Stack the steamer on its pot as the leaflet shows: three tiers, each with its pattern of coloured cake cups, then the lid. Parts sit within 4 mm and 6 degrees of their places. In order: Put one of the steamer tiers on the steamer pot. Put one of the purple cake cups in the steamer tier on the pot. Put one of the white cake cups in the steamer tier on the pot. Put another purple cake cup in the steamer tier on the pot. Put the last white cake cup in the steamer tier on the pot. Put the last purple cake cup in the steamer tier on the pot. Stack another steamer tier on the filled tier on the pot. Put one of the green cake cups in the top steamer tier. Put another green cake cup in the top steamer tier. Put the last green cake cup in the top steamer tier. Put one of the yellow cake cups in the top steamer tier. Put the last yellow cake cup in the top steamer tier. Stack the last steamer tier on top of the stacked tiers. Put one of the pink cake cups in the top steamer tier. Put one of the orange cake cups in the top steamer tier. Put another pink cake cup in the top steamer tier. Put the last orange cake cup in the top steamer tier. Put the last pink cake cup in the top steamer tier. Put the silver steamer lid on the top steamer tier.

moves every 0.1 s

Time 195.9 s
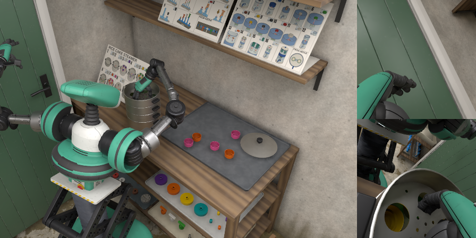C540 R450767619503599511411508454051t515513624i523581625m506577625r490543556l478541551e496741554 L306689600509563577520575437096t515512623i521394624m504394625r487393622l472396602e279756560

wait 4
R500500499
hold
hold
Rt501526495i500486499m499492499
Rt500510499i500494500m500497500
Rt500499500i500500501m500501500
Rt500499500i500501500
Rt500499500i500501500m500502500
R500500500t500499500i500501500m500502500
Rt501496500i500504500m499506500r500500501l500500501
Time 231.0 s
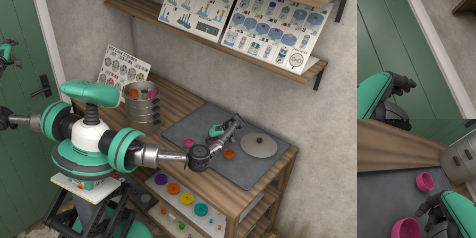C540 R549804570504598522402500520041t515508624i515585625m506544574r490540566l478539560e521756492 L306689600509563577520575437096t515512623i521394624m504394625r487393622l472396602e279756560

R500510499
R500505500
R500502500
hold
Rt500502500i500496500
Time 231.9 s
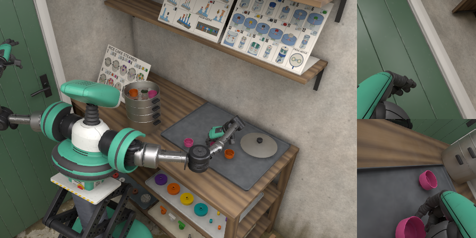C540 R549806570505597522402500520033t515513624i515579625m506544574r490540566l478539560e521757492 L306689600509563577520575437096t515512623i521394624m504394625r487393622l472396602e279756560

Rt500503500i500495500
Rt500504500i500496500
Rl501500499
Rt501510499i501491499m500500497r500500497l501500497
Rt501514498i501486498
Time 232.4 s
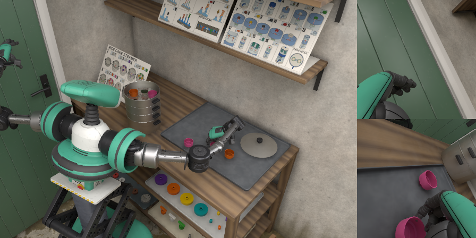C540 R549806570505597522402500520030t515515624i515575625m506544573r490540565l479539559e521757492 L306689600509563577520575437096t515512623i521394624m504394625r487393622l472396602e279756560

Rm500500497r500500497l501500497
Rt501516498i502485497m500500497r500500497l501500497
Ri502485497m500500497r500500497
Rm500500497r500500497l500500498
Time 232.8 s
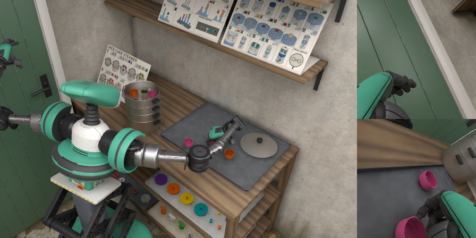C540 R549806570505597522402500520028t515516624i516574625m506544569r490539561l479539555e521757492 L306689600509563577520575437096t515512623i521394624m504394625r487393622l472396602e279756560

Rm500500497r500501497l500500498
R500498500
R500488500m500500497r500501498l500501498
R499477501
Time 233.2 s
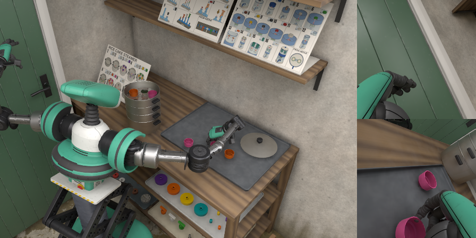C540 R549805570504597522402500520027t515517625i516574625m506544565r490540558l479539553e521756492 L306689600509563577520575437096t515512623i521394624m504394625r487393622l472396602e279756560

R494467505
R486462509m500501498r499501499l500501499
R477460516
R470462520500499500500
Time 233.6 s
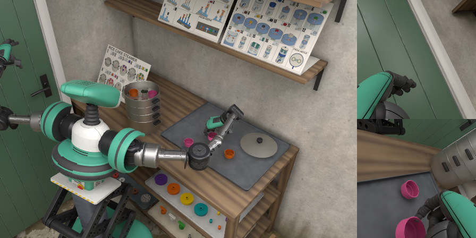C540 R543789573505597522402500520028t515517625i516574625m506545563r490541557l478541551e522753493 L306689600509563577520575437096t515512623i521394624m504394625r487393622l472396602e279756560

R467464523r500502499l500501499
R466465523500499500500e500489511
R465467523500499500500
R464467523
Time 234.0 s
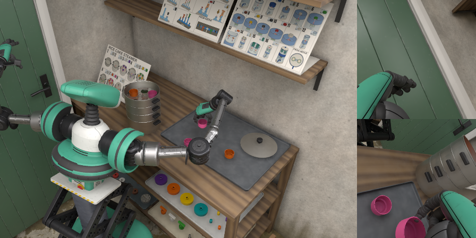C540 R529775583505597522402501519028t515517625i516574625m506545562r490543556l478542551e522749497 L306689600509563577520575437096t515512623i521394624m504394625r487393622l472396602e279756560

R463467523500499500500
R463467522
R462469522e497486520
R462469522501499501500
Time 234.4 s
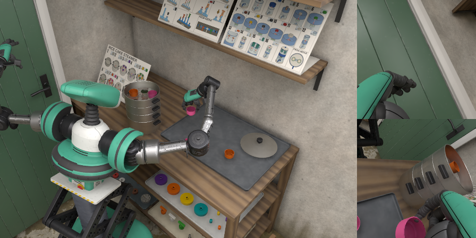C540 R513761592505598522402501518028t515517625i516574625m506545562r490543556l478542551e521745506 L306689600509563577520575437096t515512623i521394624m504394625r487393622l472396602e279756561

R461470523
R461471523500499500500
R460473523500499500500
R459474523501499500500e489483528
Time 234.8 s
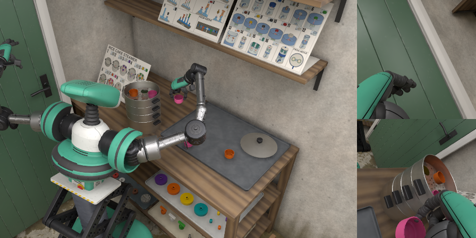C540 R496749602504598522401501516028t515517625i516574625m506545562r490543556l478542551e518739517 L306689600509563577520575437096t515512623i521394624m504394625r487393622l472396602e279756561

R458476524501499500500e487483527
R457479524e485484528
R456484526500499500500e484488530
R456487527e480487530
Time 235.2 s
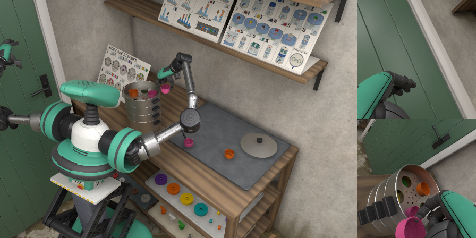C540 R478740612504598522401501514028t515517625i516574625m506545562r490543556l478542551e512732530 L306689600509563577520575437096t515512623i521394624m504394625r487393622l472396602e279756561

R456494529501499500500e479490530
R456499531501499501500e477492530
R458506532e476496529
R461511533501499500500t503515497e475499528
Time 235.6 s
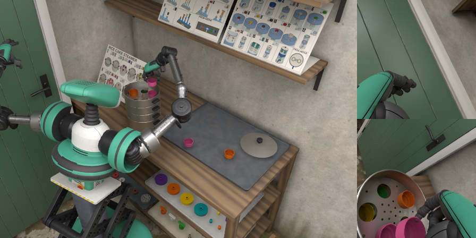C540 R460739625503598522401500513028t515517625i516574625m506545562r490543556l478542551e502729543 L306689600509563577520575437096t515512623i521394624m504394625r487393622l472396602e279756561

R467515531e475502527
R474515527501499500500e479503521
R486510516
hold
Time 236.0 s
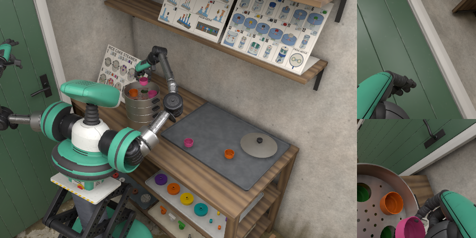C540 R448745636503598522401500512028t517517624i516574625m506545562r490543556l478542551e493729552 L306689600509563577520575437096t515512623i521394624m504394625r487393622l472396602e279756561

hold
R501499499t500515498
R500500500
R499505503
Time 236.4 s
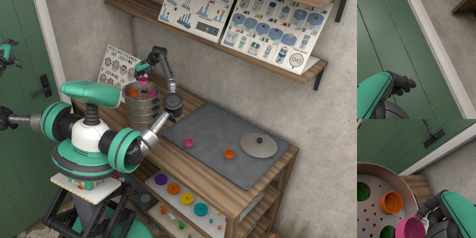C540 R449745636503597523401500512028t516517624i516574625m506545562r490543556l478542551e493729552 L306689600509563577520575437096t515512623i521394624m504394625r487393622l472396602e279756561

R499510505
R499517503
R500522501
R500523500
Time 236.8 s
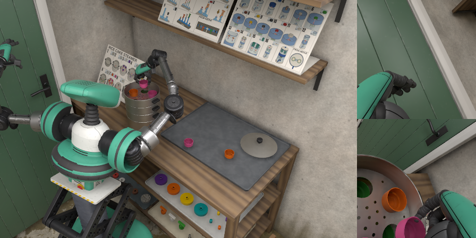C540 R448752638503597523401500512028t515517624i516574625m506545562r490543556l478542551e494733553 L306689600509563577520575437096t515512623i521394624m504394625r487393622l472396602e279756561

R500521499
R500516499
R500513500
R500509500
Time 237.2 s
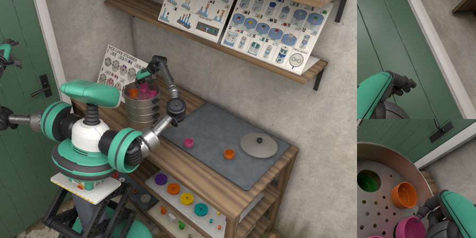C540 R448759637503597523401500512028t516517624i516574625m506545562r490543556l478542551e497737552 L306689600509563577520575437096t515512623i521394624m504394625r487393622l472396602e279756561

R500507500
hold
hold
R500500500
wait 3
R500500500
hold
hold
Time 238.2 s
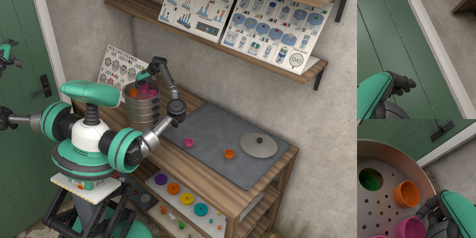C540 R448760638503597523401500512028t515517624i516574625m506545562r490543556l478542551e497738552 L306689600509563577520575437096t515512623i521394624m504394625r487393622l472396602e279756561

hold
Rt502515498i501487498
Rt501507499i500493499
Rt500499500i501500500
Ri501501500
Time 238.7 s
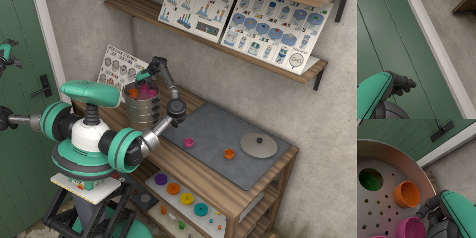C540 R448760638503597523401500512030t515515624i516575625m506545562r490543556l478542551e497738552 L306689600509563577520575437096t515512623i521394624m504394625r487393622l472396602e279756561

Rt500499500i500501500
Rt500499500i500502500
Rt500497500i500503500
Rt500495500i500506500m500499505r500499502l500499501
Rt500497500m500498507r500498506l501498505
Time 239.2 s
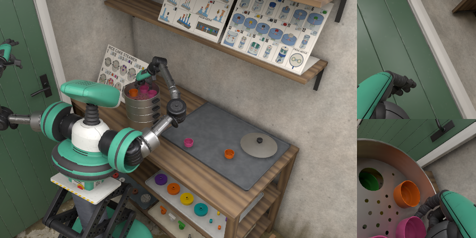C540 R448760638503597523401500512037t515511624i516581625m506544565r490542557l478541551e497738552 L306689600509563577520575437096t515512623i521394624m504394625r487393622l472396602e279756561

Rt500499500m500498507r500499504l500499504
Rt500501500m500500506l501499506
R500493500m500501505r500498504
R500484500l501499504
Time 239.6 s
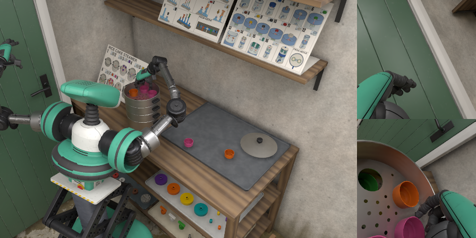C540 R448759638503597523401500512037t515511624i516582625m506543573r490540563l479539558e497737552 L306689600509563577520575437096t515512623i521394624m504394625r487393622l472396602e279756561

R504473496l500500502
R509466489t500499500r500500502l500500501
R520467480t500497500i500503500
R530475472r500501501e519491478
